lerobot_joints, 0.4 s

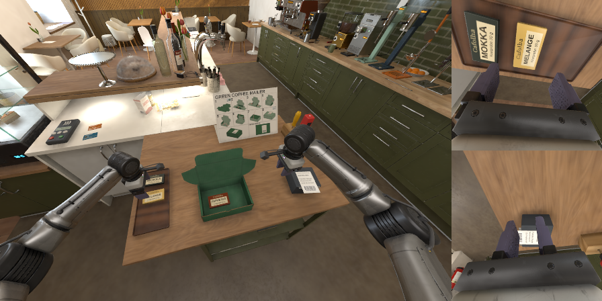R joints 61 40 -53 91 67 -106 -59, 572 -269 1104, 0 0 -100, 99 16 0, 30. L joints 57 44 -59 82 66 -92 -48, 583 331 1012, 0 0 -100, -98 -19 0, 82. Torso joints 471. Base. Head -4 49. Camera 238 -6 1618, 66 -5 -75, -7 -100 0
{"right_j1.pos": 60.6, "right_j2.pos": 39.7, "right_j3.pos": -53.0, "right_j4.pos": 91.1, "right_j5.pos": 67.5, "right_j6.pos": -106.3, "right_j7.pos": -58.7, "right_grip.pos": 32, "left_j1.pos": 56.6, "left_j2.pos": 43.9, "left_j3.pos": -59.2, "left_j4.pos": 82.0, "left_j5.pos": 66.0, "left_j6.pos": -92.4, "left_j7.pos": -48.2, "left_grip.pos": 88, "t1.pos": 471.3, "forward.pos": 0.0, "left.pos": 0.0, "turn_left.pos": 0.0, "pan.pos": -4.2, "tilt.pos": 48.6}

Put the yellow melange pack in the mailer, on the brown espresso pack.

{"right_j1.pos": 60.6, "right_j2.pos": 39.7, "right_j3.pos": -53.0, "right_j4.pos": 91.1, "right_j5.pos": 67.5, "right_j6.pos": -106.3, "right_j7.pos": -58.7, "right_grip.pos": 32, "left_j1.pos": 52.6, "left_j2.pos": 40.2, "left_j3.pos": -60.8, "left_j4.pos": 75.7, "left_j5.pos": 62.5, "left_j6.pos": -86.0, "left_j7.pos": -50.2, "left_grip.pos": 88, "t1.pos": 471.3, "forward.pos": 0.0, "left.pos": 0.2, "turn_left.pos": 0.0, "pan.pos": -4.2, "tilt.pos": 48.6}
